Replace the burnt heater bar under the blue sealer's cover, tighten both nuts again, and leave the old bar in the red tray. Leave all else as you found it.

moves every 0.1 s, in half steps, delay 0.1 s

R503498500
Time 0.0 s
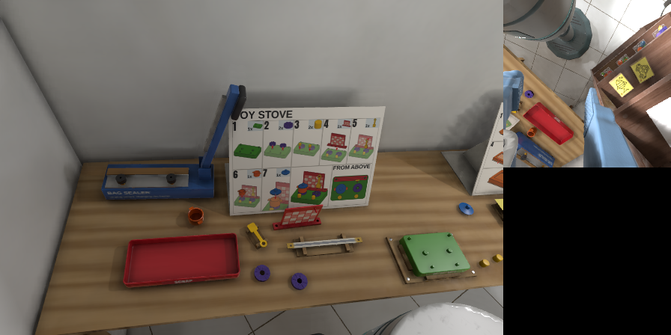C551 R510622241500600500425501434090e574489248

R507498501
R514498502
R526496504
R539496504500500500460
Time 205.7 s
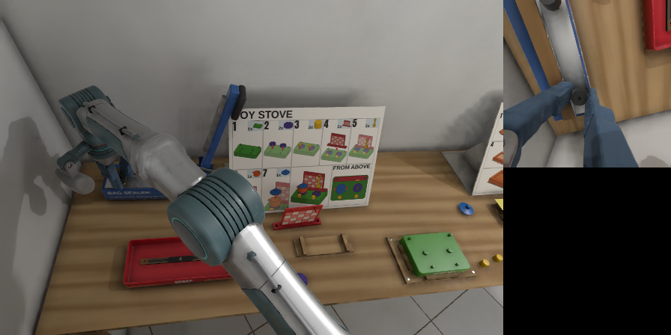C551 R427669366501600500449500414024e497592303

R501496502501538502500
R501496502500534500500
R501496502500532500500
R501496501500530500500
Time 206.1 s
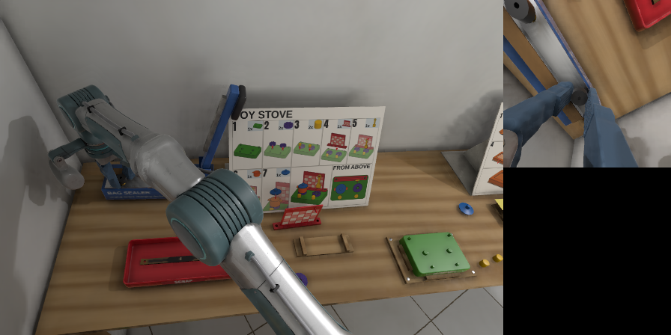C551 R427669367500600500429500429024e497593303

R501496501500528500500
R501496501500520500500
R503496500502510501500
hold
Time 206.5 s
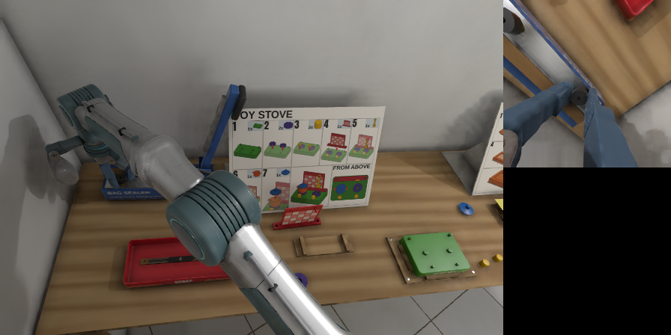C551 R427669367500600500421500439024e497594303

hold
R504498501500502500510
R504498501500502500506
hold
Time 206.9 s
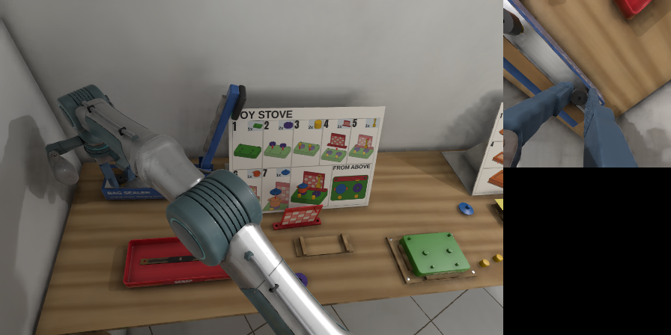C551 R426669367500600500420500439031e497593303

hold
R504498501
R503496500
R503494500
R501488498
R502480497
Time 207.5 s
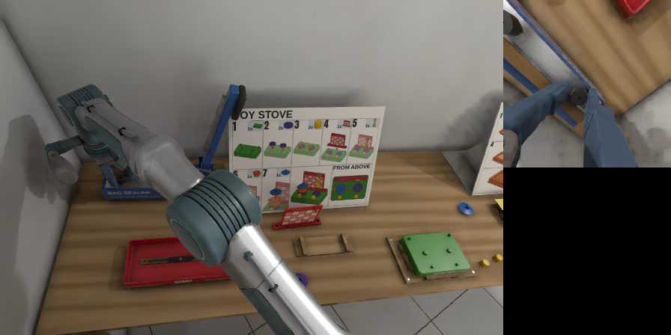C551 R426668367500600500420500440030e496594303

R502468497
R504460495502498504530
R510448490508496509500
R519434485515494517500
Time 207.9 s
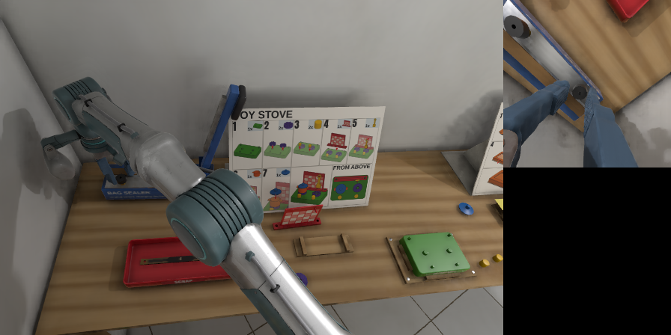C551 R426662367498600501421500439040e499587301

R530424478524490524500
R537420476530486529500
R543414470537484533500
R546412469541484536500
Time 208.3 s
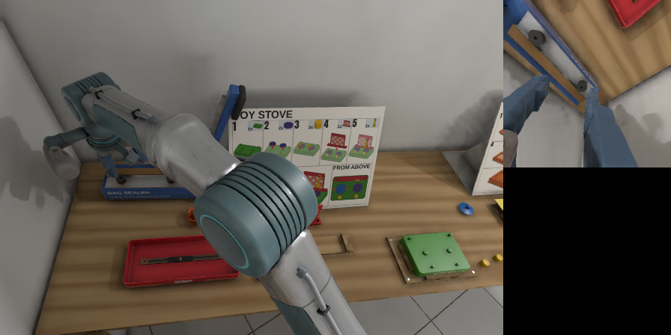C551 R432647362480596519426498432060e517560285

R544418467539486534500
R538428473534488528500
R529448481526492519500
R519466488516496512500
